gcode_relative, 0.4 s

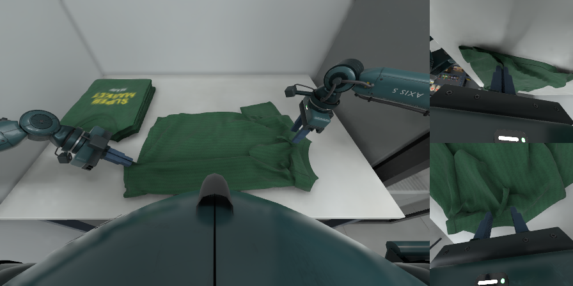R 454 -268 878, 2 12 -99, 98 -21 0, 40. L 366 273 849, 0 -65 -76, 100 -1 1, 3. Base. Head 0 52. Camera 104 0 1279, 61 0 -79, 0 -100 0

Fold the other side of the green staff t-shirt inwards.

T1 G91 G1 X-24.3 Y-10.8 Z19.0 A-2.5 B0.3 C2.4 S49.3
T2 G91 G1 X0.0 Y0.0 Z0.0 A0.0 B0.0 C0.0 S0.0
